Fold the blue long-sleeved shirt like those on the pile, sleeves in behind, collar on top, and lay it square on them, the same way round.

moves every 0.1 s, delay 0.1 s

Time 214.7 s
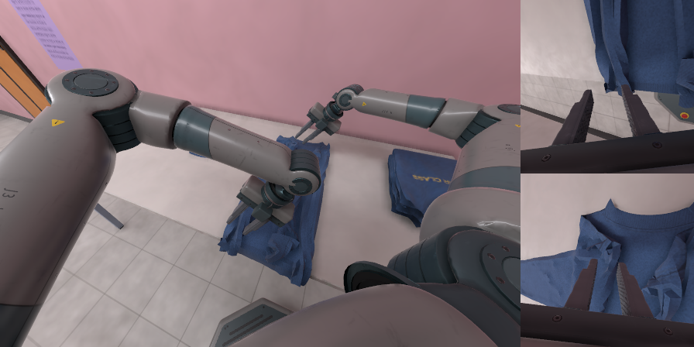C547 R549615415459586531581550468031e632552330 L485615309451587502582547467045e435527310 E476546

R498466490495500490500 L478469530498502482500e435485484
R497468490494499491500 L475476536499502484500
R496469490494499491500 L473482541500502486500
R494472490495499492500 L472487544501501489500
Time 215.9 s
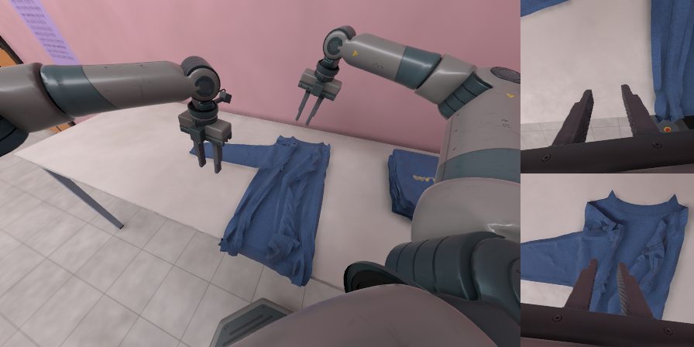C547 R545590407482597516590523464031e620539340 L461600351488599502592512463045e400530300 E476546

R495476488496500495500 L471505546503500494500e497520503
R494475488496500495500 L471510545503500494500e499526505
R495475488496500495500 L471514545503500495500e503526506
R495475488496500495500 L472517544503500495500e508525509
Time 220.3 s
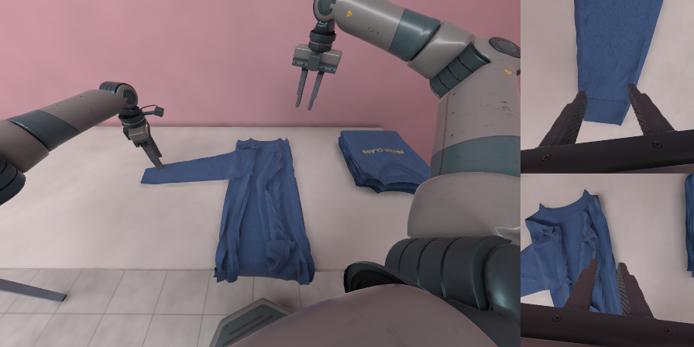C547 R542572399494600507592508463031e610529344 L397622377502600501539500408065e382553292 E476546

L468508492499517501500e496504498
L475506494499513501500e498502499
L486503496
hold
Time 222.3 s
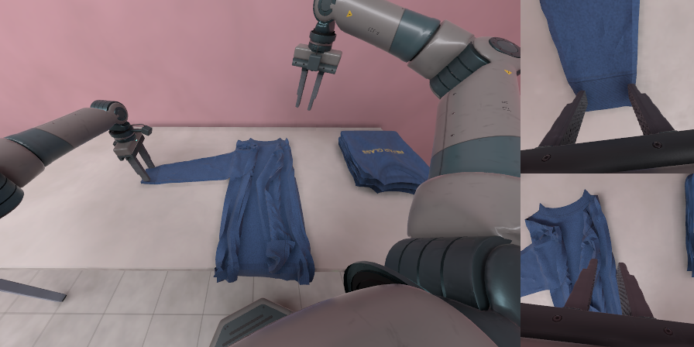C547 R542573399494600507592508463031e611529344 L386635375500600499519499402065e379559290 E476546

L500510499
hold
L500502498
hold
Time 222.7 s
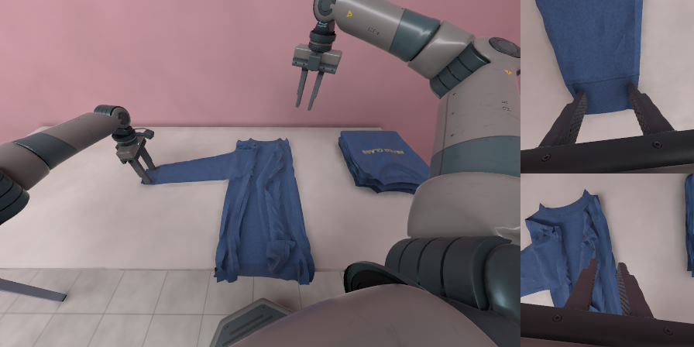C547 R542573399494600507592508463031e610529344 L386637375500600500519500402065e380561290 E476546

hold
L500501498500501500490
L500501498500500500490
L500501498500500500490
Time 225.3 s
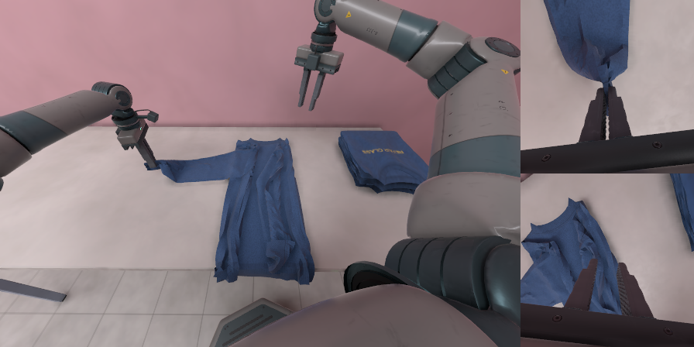C547 R544574401495600503579506439031e610529345 L399618373500600500523501403005e379550289 E476546

R503502503499506499500 L528453494500495500500e511475506
R503502502500505499500 L527453494500494500500e512473505
R503502502500505499500 L527453494500494500500e514473506
R503502502500504499500 L527453494500494500500e515474506
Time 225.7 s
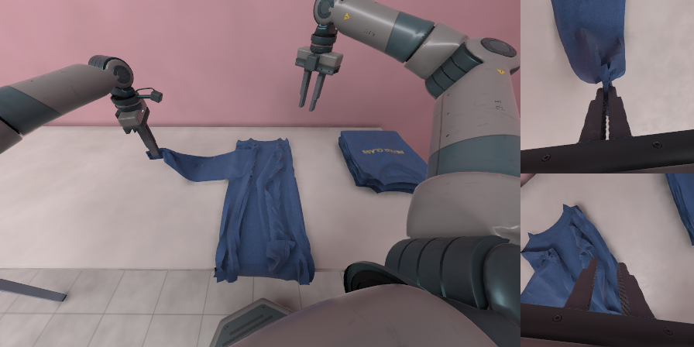C547 R546575402496600502573504432031e609529345 L410600371500600500530500405005e382538291 E476546

R503502503499504499500 L526453494500494500500e516475506
R503502503499504499500 L527453494500494500500e518476507
R503502503 L527454494500493499500e520474508
R503502503500503499500 L529455494500492499500
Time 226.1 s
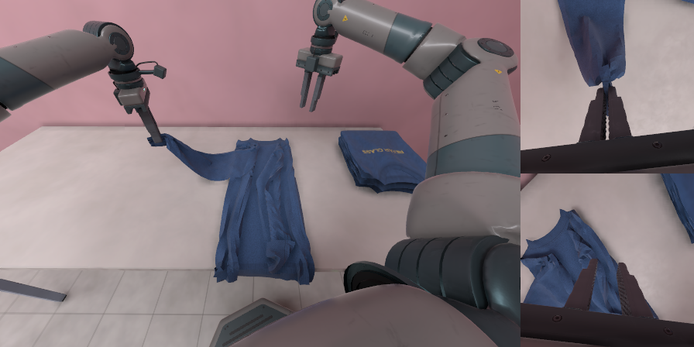C547 R547576404498600501570502429031e608529346 L419584370500600500537500407005e387529292 E476546

R503502503500503499500 L530456494500492500500
R502503503500504499500 L532457493500492500500
R502503503500504499500 L534459493500491500500
R502503504500504499500 L537462491500490500500
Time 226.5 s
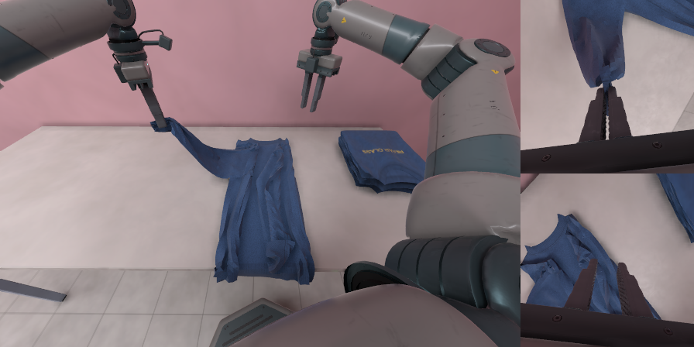C547 R548578405499600501567501426031e607530346 L430569368500600500545500411005e394520293 E476546

R503504504499504499500 L541467491500489500500
R503504505499505499500 L545475489500489500500
R503505505500506499500 L548483488500489499500e526486507
R503505506500507499500 L550491487500489499500e525489507
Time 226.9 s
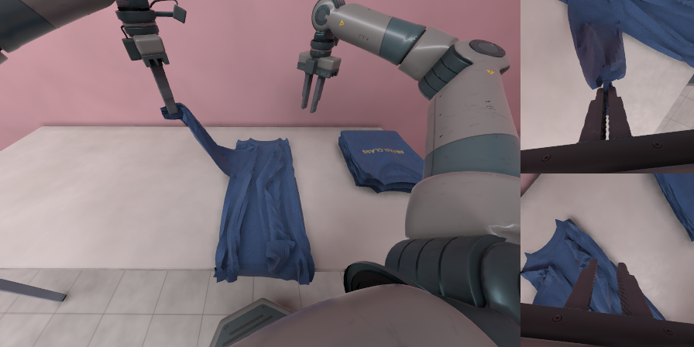C547 R549579407500600500563500422031e606530347 L444559365500600500556500417005e402514295 E476546

R503505506500507500500 L550495486500489499500
R502505506500506500500 L552498485500490499500
R502505506501505500500 L551499484500491500500
R502505506501505500500 L551499483500491500500
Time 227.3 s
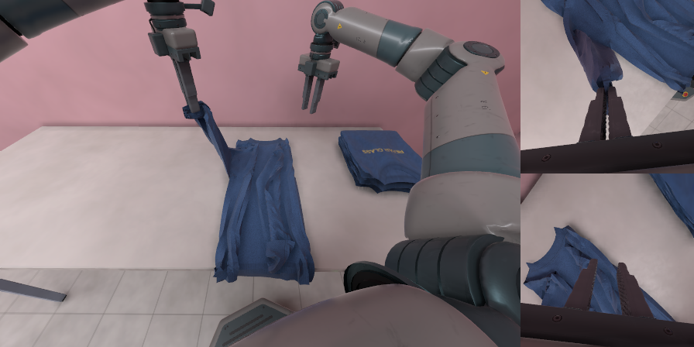C547 R550582410500600499557499418031e605531348 L462557361500600500566500425005e410511298 E476546

R502504505501505500500 L551500483500491500500e529494507
R502504505500506500500 L551499482500491499500e529493506
R502505505500506500500 L550500482500491499500
R502506505500506500500 L550499481500490499500
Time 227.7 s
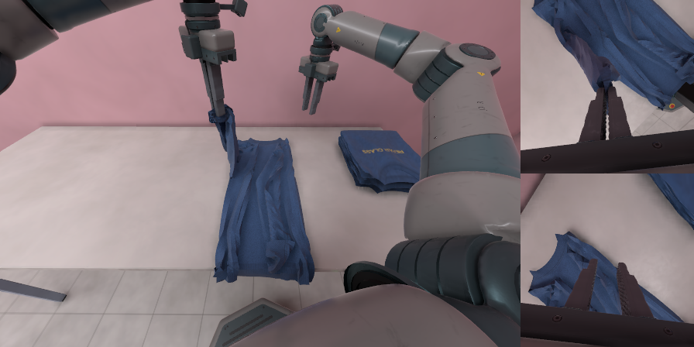C547 R551584412500600500551500414031e604532348 L479557356500600500573500432005e420508299 E476546

R501506505500507500500 L549499480500489499500
R501506505501508500500 L549499478500488499500
R501507505501509500500 L547500475500486500500
R500507504501510500500 L541506470500484500500e523492500
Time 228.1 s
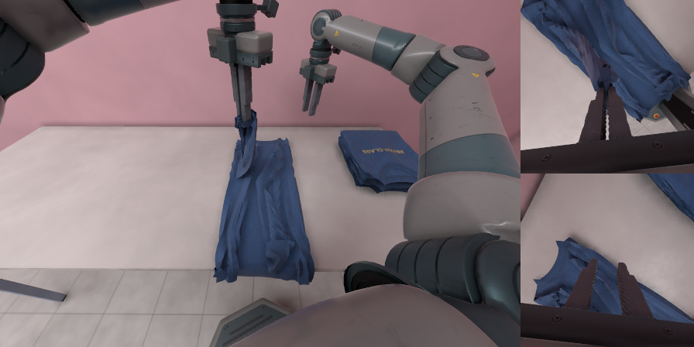C547 R551586415500600500544500410031e604533349 L496558349500600500582500442005e430506300 E476546

R498508504500511500500 L534513465500482500500e514494499
R496507503500511500500 L524522461499483499500e503497499
R494506502500510499500 L516528460499484499500
R493505502500509499500 L510533460498485499500
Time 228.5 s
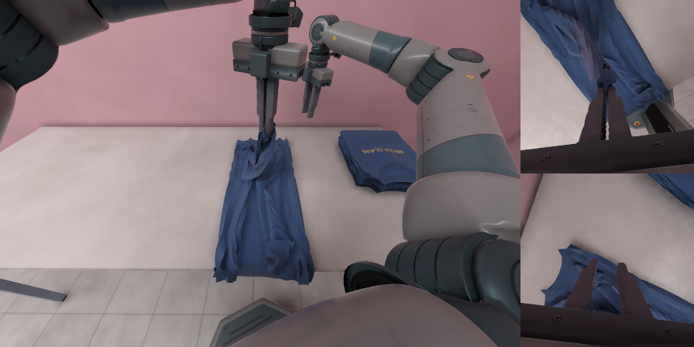C547 R551589416500600500532500405031e602534350 L508563338499600500592501460005e432504300 E476546

R493505502500508500500 L507535460498486499500
R493504502501508500500 L504537460498488500500
R493504501501508500500 L502537461498489500500
R491503501501508500500 L499538461498490500500
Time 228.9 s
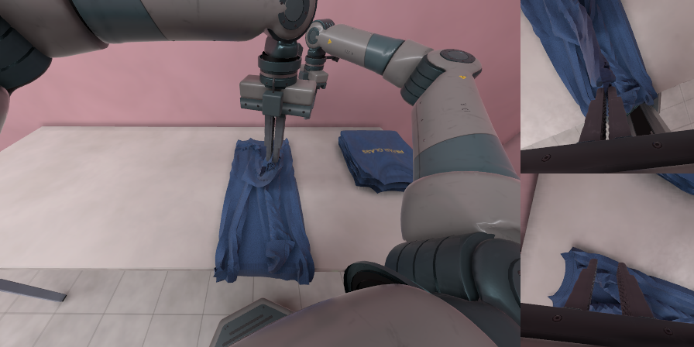C547 R549591418500600500522500402031e600534351 L511575325500600499597500475005e430506300 E476546

R491503500500508500500 L496538463498490500500e492508503
R489503500500507500500 L492539464498491500500
R488503499500507500500 L489540466498491500500
R487503499500507500500 L485541467498492500500
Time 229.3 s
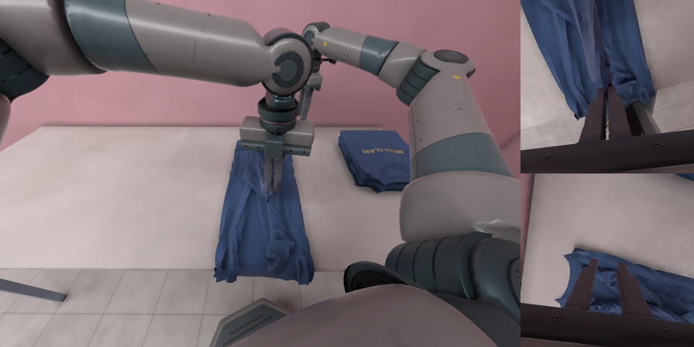C547 R546593418500600500514500401031e598535352 L510587314500600497599500485005e427507301 E476546

R486502499500506500500 L483541469498493500500
R485502499500506500500 L481541471498494500500
R485502498500505500500 L480541471498495500500
R487502498501505500500 L480541471498495500500
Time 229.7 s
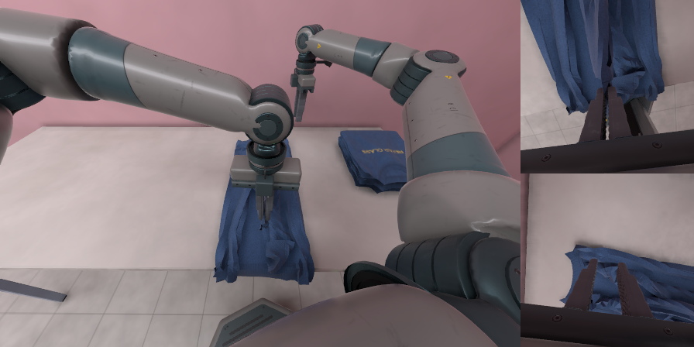C547 R541594418500600499506499400031e594535353 L504604303500600495600500494005e422514303 E476546

R489502498501504500500 L479540472498495500500e489517503
R490502499500504500500e490498503 L478540473498494501500
R491502499500503500500 L476538474498495501500
R492501499 L479532479498496500500
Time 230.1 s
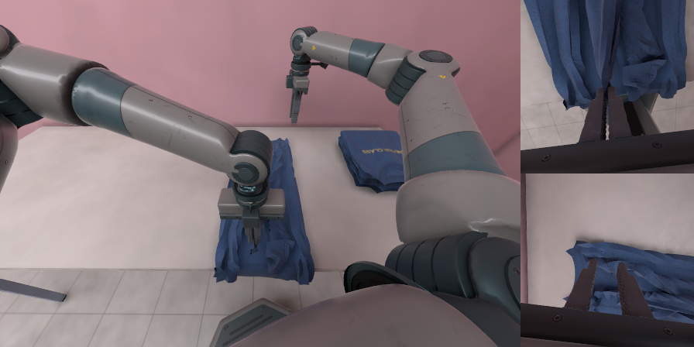C547 R537596418500600500501500400031e592534354 L497618294500600492600500500005e418519304 E476546

R494501499 L483524484498497500500
R497500498500501500500 L490514491
hold
hold
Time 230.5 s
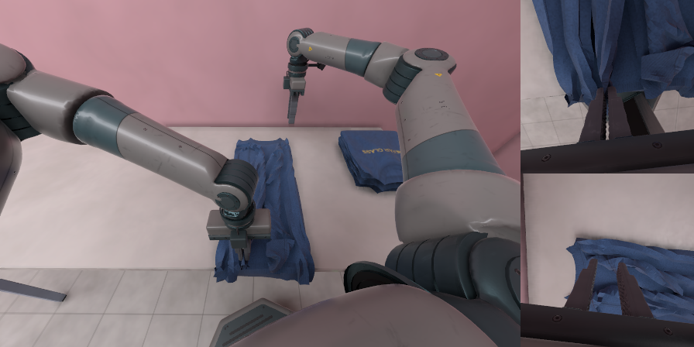C547 R536596418500600500499500400031e592534354 L492626289500600490600500503005e416523304 E476546

L500499498
hold
hold
hold
hold
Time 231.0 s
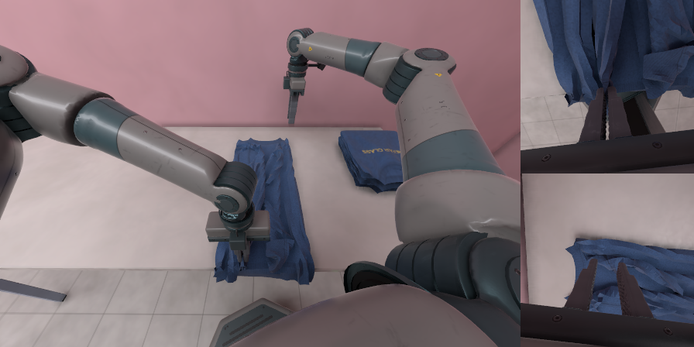C547 R536596418500600500499500400031e591535354 L491626289500600490600500503005e415523304 E476546

hold
R501499498
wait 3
R499498499
hold
L499500498
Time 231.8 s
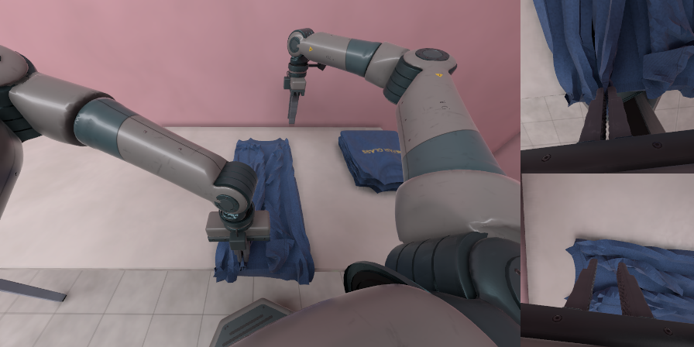C547 R536596418500600500499500400031e592535354 L491626289500600490600500503005e415523304 E476546

L497502496
L495505494
L493507491
L493508490
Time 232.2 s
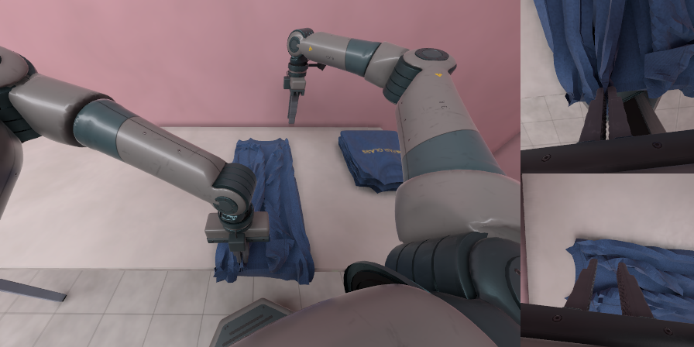C547 R536596418500600500499500400031e591535354 L491627288500600490600500503005e415524304 E476546

L494507490
L496505493
hold
hold
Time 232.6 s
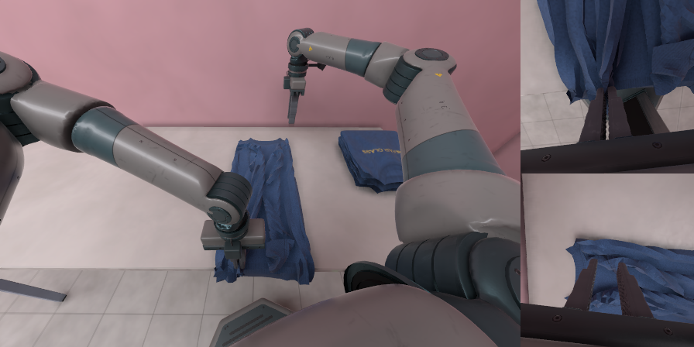C547 R536596418500600500499500400031e592535354 L489630285500600490600500503005e414526305 E476546

hold
L499499498500500500530
hold
hold
